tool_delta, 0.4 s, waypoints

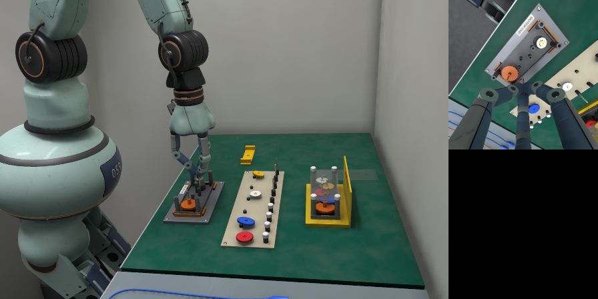R -89 377 817, 0 100 0, 100 0 4, 0, tips 0 -8 146, 7 4 147, -7 4 147. Base. Camera 475, -3 38 92, 100 8 0

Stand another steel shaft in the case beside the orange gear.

R503488529500500500500t500502499i496498498m504498498 B500500500
